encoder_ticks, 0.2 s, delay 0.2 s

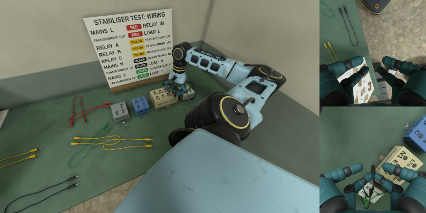R joints 112 117 -111 112 87 -94 -6, 281 -512 155, -2 12 -99, 100 6 -2, 33, tips 19 -24 109, 19 24 109, -19 10 130, -19 -7 129. L joints 132 62 -118 98 110 -98 -16, 460 331 331, 0 0 -100, -67 74 0, 32, tips 19 24 109, 19 -24 109, -19 -17 131, -19 16 131. Torso joints 772. Base. Head -57 50. Camera 94 -65 618, 34 -54 -77, -84 -54 0
3325,3374,786,3321,3044,973,1981,33,19,-24,109,19,24,109,-19,10,130,-19,-7,129,3554,2756,704,3157,3297,934,1868,32,19,24,109,19,-24,109,-19,-17,131,-19,16,131,772,0,0,2048,1397,2621

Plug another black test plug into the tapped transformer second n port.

3266,3272,727,3402,2740,1090,2044,33,19,-24,109,19,24,109,-19,-2,124,-19,6,122,3554,2757,704,3158,3297,935,1868,32,19,24,109,19,-24,109,-19,-16,131,-19,16,131,773,0,0,2048,1397,2621
